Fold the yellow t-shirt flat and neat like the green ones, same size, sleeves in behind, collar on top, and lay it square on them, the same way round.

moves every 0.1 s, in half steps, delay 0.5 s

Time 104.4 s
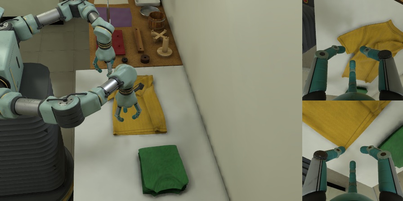C545 R489765495503600500531499405044t500470647i526515646m474515646e443703438 L459764566501600500554500584043t500529646i525485646m475485647e421710625

hold
hold
R496524501t500502500i497499500m502498500 L499524501500498500500t500498500i499501500m501501500
R496550501t500505498i495497498m505497498 L499550501500496500500t500496499i495503499m506504498
R494568503500498500500t500502500i498499500m502499500 L499568501500494500500t500499500i499501500m501501500
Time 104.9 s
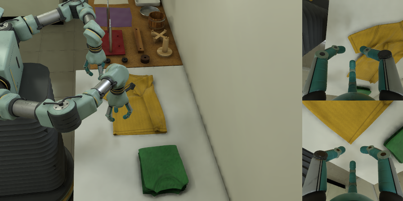C545 R481765494500600500532500405044t500470647i526515646m474515646e442703435 L451764561500600501552499585043t500529646i525485646m475485647e421710624

R496566504500496500500t500505498i495497498m505497498 L499566501500494500500t500495499i494503498m506504498
R496560504t500510497i489494496m511493496 L499560501499492499500t500501501i501499501m498499501
R494554505500496500500t500498501i501501501m499501501 L497554503499492499500
R494548505500496500500t500495502 L497548503499492499500
R494544505 L497544503500494500500t500501500
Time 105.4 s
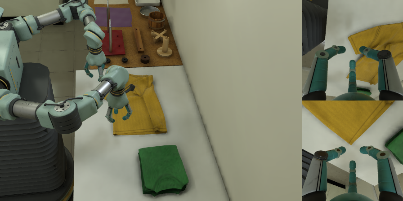C545 R481770494500600500532500405038t500473646i523514645m477513646e443708435 L451770561500600501551500586037t500527646i523487646m478487646e422715624

R496540504500496500500i503501501 L499540501500494500500i501500500
R496534504 L500536500500494500500
R496528504 L500530500
R497524503 L499524501
R496520501 L499518501
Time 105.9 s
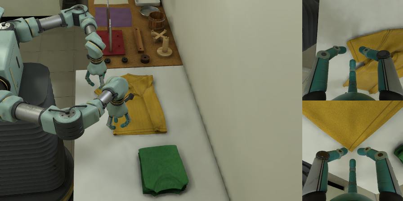C545 R481784495500600500535500406035t500474646i522513646m478513646e444715436 L451783561500600500546500589038t500527647i523486647m476487647e422724625

R497514500 L499514501
R497508500 L499510501
R499504499 L497506500
hold
hold
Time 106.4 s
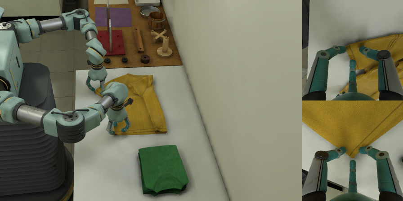C545 R480791496499600500537500407038t500473647i523513646m477514646e445719436 L452791561500600500543500590039t500527647i524486647m476486647e422729625

Rt500499500
hold
Ri501501501
hold
hold
